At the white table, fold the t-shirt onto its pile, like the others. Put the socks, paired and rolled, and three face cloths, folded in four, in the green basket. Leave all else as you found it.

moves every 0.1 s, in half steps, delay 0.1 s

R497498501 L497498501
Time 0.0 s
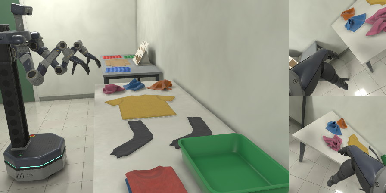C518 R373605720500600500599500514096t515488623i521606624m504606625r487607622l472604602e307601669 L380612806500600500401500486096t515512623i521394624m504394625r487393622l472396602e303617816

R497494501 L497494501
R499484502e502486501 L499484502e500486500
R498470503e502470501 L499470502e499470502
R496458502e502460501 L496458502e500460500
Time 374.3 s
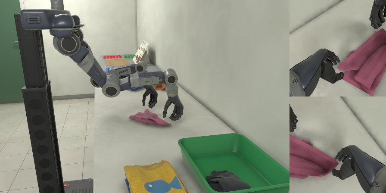C518 R529633565459591489577541548036t515521624i521572625m504572625r488573622l473575609e455585552 L502633611466591475414460468036t515479624i521428625m504428625r488428621l472425609e423597639

hold
hold
hold
hold
R497502501 L497502498
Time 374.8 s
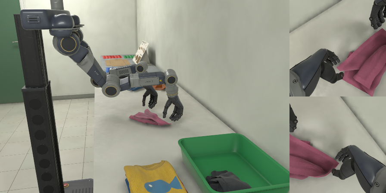C518 R529634565460591489578540548036t515521624i521572625m504572625r488573622l473575609e455585552 L502634611466591474414459468036t515479624i521428625m504428625r488428621l472425609e424597639

R496506502500502500500 L497504498
R496508502500504500500 L497506498
R496506502 L497506498
R496506502500502500500 L498506496
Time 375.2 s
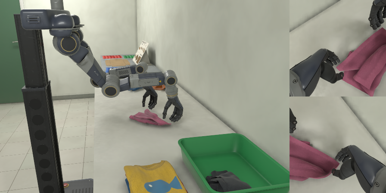C518 R529635565459591490578540547036t515521624i521572625m504572625r488573622l473575609e454586552 L501635610466591474414459468036t515479624i521428625m504428625r488428621l472425609e423597639

R496506502500502500500 L498506496
R496510500500502500500 L495510497
R495514497 L494514498
R495516497 L494516498
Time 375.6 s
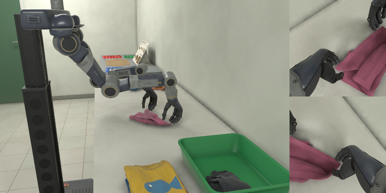C518 R528637565459591490579541546036t515521624i521572625m504572625r488573622l473575609e453586552 L501637610466591474414459468036t515479624i521428625m504428625r488428621l472425609e422598638

R497516498 L496516500
L497510498
R497502501
hold
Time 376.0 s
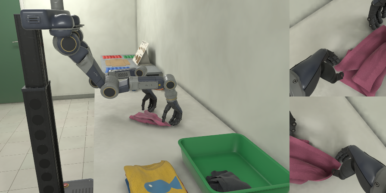C518 R528640565459591490579541546036t515521624i521572625m504572625r488573622l473575609e453587552 L500640609466591474414459468036t515479624i521428625m504428625r488428621l472425609e421598638

hold
R497498498t500505500i500497500m500496500r500496500l500497500 L497500501t500496500i500504500m500504500r500504500l500504500
R495500497t500506500i500496500m500495500r500495500l500496500 L496502500501502498500t500495500i500505500m500505500l500505500
R495502497i500496500m500495500r500495500l500496500 L496502500i500505500m500505500r500504500l500505500
R494502498t500505500i500496500m500495500r500495500l500496500 L496502500t500496500i500505500m500505500r500504500l501505500
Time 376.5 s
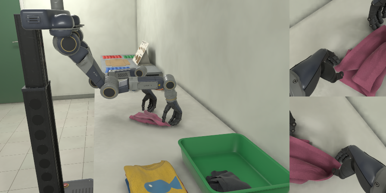C518 R528640565459591490579541546030t515525624i521570625m504569625r488570622l473573609e452587551 L500640609466591475414460469029t515476624i521431625m504431625r488431621l472428609e421598638

R494500498t500504500i500496500m500495500r500495500l500495500 L494502498i500505500m500505500r500504500l501505500
R495500497t500504500i500496500m500495500r500495500l500495500 L494502498t500497500i500505500m500505500r500504500l500505500
R495502497t500504500i500496500m500495500r500495500l500495500 L494502498t500497500i500505500m500505500r500504500l500505500
R495502497t500504500i500496500m500495500r500495500l500494500 L496502500t500496500i500505500m500505500r500504500l500505500
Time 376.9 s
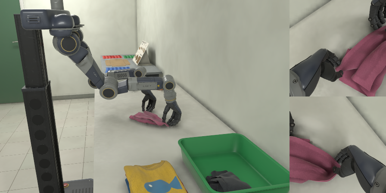C518 R527641564459591490579540546019t515530624i521565625m504563625r488564622l472567609e452588551 L499641609467591475414460469020t515472624i521437626m504437625r488435621l473434609e420599638

Rt500504500i500496500m500495500r500495500l500494500 L496502500i500506500m500505500r500504500l500505500
Rt500504500i500495500m500495500r500495500l500494500 Lt499496500i500506500m500506500r500504500l500505500
Rt500504500i500495500m500494500r500495500l500494500 Lt499496500i500506500m500506500r500504500l500506500
Rt500505500i500495500m500494500r500495500l500494500 Lt500496500i500506499m500506499r500504500l500506500
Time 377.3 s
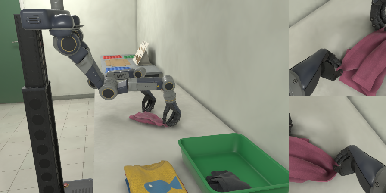C518 R527641564459591490579540546010t515534624i521561625m504558626r488559622l472560610e451588551 L499642609467591475414460469011t516468624i521442626m504443626r488440621l472440609e419599638

Rt500505500i500495500m500494500r500495500l500494500 Lt500495500i500507499m500506499r500504500l500506500
Rt500505500i500495500m500494500r500495500l500494500 Lt500495500i500506499m500506500r500504500l500506500
Rt500505500i500495500r500495500l501495500 Lt500493500i500506499r500505500
Rt500506500i500494500r500495500 Lt500492498m500502499r500507500
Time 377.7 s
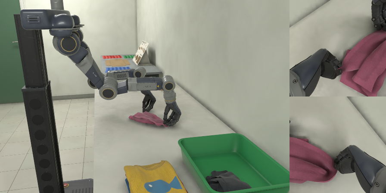C518 R527641564459591490579541546000t515540625i521554626m504549626r487551622l472552610e451588551 L499642609467591475414460469002t515467625i521448626m504450626r488445621l472448610e419599638

Ri500494498m500498499 Lt501481494i499510496m501506497r500506500
Rt500507497m500497498 Lt503472489i498516493m501509495
R496498500t502519493i499490496m501494497 Lt503469487i497517492m501510495
R492486497500502496500t503529488i498486494m501492496 L496486500502500497500
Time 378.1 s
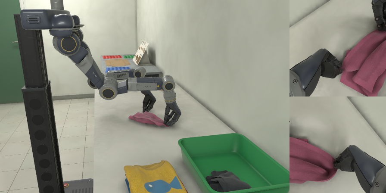C518 R527641564459591490579541546000t514541626i521549625m504548626r487547622l473549610e451588551 L499642609467591475414460469000t515465625i521449626m504450626r488452622l472451609e419599638

R488472497504506490500t504531487i498485493m501492496 L492472497504502490500
R485466498506506490500 L490466496504504486500
R484464495506506490500 L489464498506502487500
R486464496506506487500 L490464496505502489500i494517493
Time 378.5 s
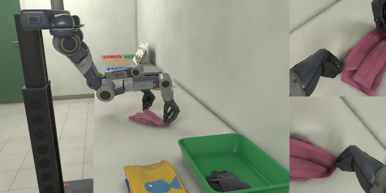C518 R525637564464593494583535544000t513545625i521550626m503547626r487547622l473549610e447591551 L498637609472593478411466469000t516463625i525449626m503453625r488453621l472451609e417600638

R488466497505506489500e478510505 L490466496503504488500
R492478497504504493500 L492478497503502492500
hold
Rt502498500i501499500m501503499r500504500l500504500 L500498500i496517492
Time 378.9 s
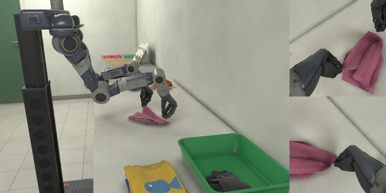C518 R523630563471596499587526542000t513545625i520551626m503547626r487547622l473549610e442594551 L497630608479596481408474470000t515463625i523450626m503453625r488453621l472451609e414601637

Rt501497500i501500500m500503500
R497498501i501500500
Rt500500499
hold
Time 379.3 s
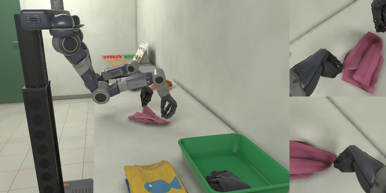C518 R523630563471596499587526542000t514541625i521551626m504550626r487550622l473553610e442594551 L497630608479596481408474470000t515463625i523449626m503453625r488453621l472451609e414601637

Rt501503499i500500499
Rt501503499m500500499
hold
Rt501503499
R498498499m500499500
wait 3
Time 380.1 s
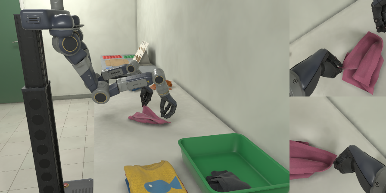C518 R523630563471596499587526542000t513540624i521549625m503550625r487550622l473553610e442594551 L497630608479596481408474470000t515463625i523449626m503453625r488453621l472451609e414601637

Rt501503499
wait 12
R502502508502496497500i501502501 L497502501497500498500
R506504516503492492500t501500499i501508502m500503500r500503500l499503500 L497506501492498497500
R507506519501490491500t501491500i502513502m500509501r500511500l498510500 L496506502490498496500
R507506519503490492500t500483500i501514500m500519502r500516501l498515500 L496506502489498495500
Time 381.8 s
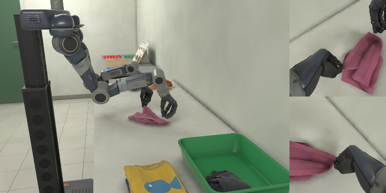C518 R524631565475597499586523546000t514540624i522552626m503551625r487552622l472555610e441594551 L497631608481595477408474470000t515463625i523449626m503453625r488453621l472451609e413601637

R506506516503490492500t500483500i500518500m501513499r500511500l501515500 L499506502489496495500
R506504516503492492500t500490500i499513498m501510499r500510499l502509500 L499506502490498496500
R508504517503492492500i499508499r500506499l501505499
R506506516503492492500i499502499m500503500
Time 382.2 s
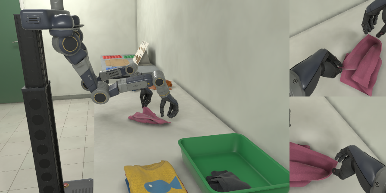C518 R526632569480598499584517552030t514523624i522570626m504568625r487568621l473571610e441594551 L497633609484594470408474471000t515463625i523449626m503453625r488453621l472451609e409602637

R504512509502494494500
R501520503t501501500i499499500
R498522499
R497522498
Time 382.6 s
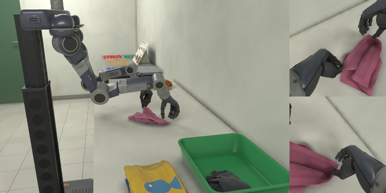C518 R528636571484599499582514555032t515523624i521570626m504570625r487571621l472572609e440594551 L497633609484594470408475471000t515463625i523449626m503453625r488453621l472451609e409602637

R498520499
R498518499 L498500499
R498512499
hold
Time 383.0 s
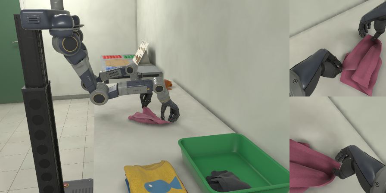C518 R528641571484599499582514555031t515524624i521570626m504570625r487571621l472572609e440595550 L497633608484594470408474471000t515463625i523449626m503453625r488453621l472451609e409602637

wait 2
R497498501
R497500501
R497502501
R497504501
R498504499
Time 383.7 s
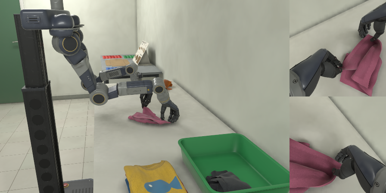C518 R527641571484599499582514555031t515524624i521570626m504570625r487571621l472572609e439595550 L497633608484594470408474471000t515463625i523449626m503453625r488453621l472451609e409602637

R498504499
hold
R496502500
R496502500
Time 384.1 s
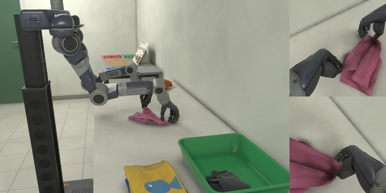C518 R527642571484599499582514555031t515524624i521570626m504570625r487571621l472572609e439595550 L497633608484594470408474471000t515463625i523449626m503453625r488453621l472451609e409602637

hold
hold
R498502499t500505500i500494499m500496500r500495500l500495500
R500502500
Ri500495500m500496501r500495500l500495500
